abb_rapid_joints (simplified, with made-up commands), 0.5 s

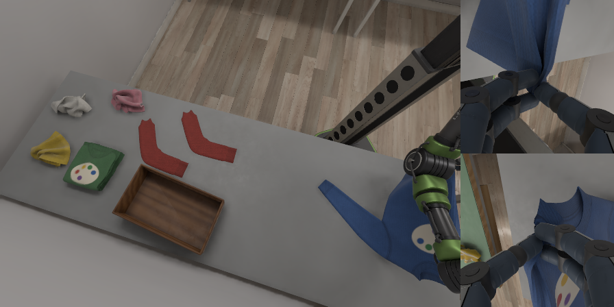R joints 33 29 83 67 -99 110, 630 -390 1059, 24 36 -90, -50 -75 -43, 0, tips 0 -4 144, 12 7 147, -12 8 147. L joints -34 2 113 81 -94 115, 289 -155 1059, -36 -54 -76, -42 -64 65, 0, tips 0 6 144, 12 -7 147, -12 -4 146. Torso joints 704. Base. Camera 264 -1052 1835, -32 11 -94, 30 95 1
T_ROB_R: MoveAbsJ [33.2,29.4,82.7,67.0,-98.6,110.2], v10, fine, tool0;
T_ROB_R: g_MoveTo 0.0;
T_ROB_R: Set_thumb [0.0,-3.7,143.6];
T_ROB_R: Set_index [11.5,6.6,146.5];
T_ROB_R: Set_middle [-11.5,8.5,146.7];
T_ROB_L: MoveAbsJ [-33.5,2.4,112.7,81.2,-94.1,114.7], v10, fine, tool0;
T_ROB_L: g_MoveTo 0.0;
T_ROB_L: Set_thumb [0.0,5.7,144.3];
T_ROB_L: Set_index [11.5,-7.4,146.8];
T_ROB_L: Set_middle [-11.5,-4.5,145.7];
Set_torso [704.0];
Set_base [0.0,0.0,0.0];

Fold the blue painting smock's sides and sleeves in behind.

T_ROB_R: MoveAbsJ [29.7,34.2,85.1,70.9,-96.2,118.7], v200, fine, tool0;
T_ROB_R: Set_thumb [0.0,18.3,129.9];
T_ROB_R: Set_index [11.5,-13.4,136.0];
T_ROB_R: Set_middle [-11.5,-11.9,136.1];
T_ROB_L: MoveAbsJ [-24.2,7.3,115.2,93.1,-99.2,122.4], v200, fine, tool0;
T_ROB_L: g_MoveTo 0.5;
T_ROB_L: Set_thumb [0.0,-18.1,130.1];
T_ROB_L: Set_index [11.5,14.2,135.4];
T_ROB_L: Set_middle [-11.5,13.9,135.4];
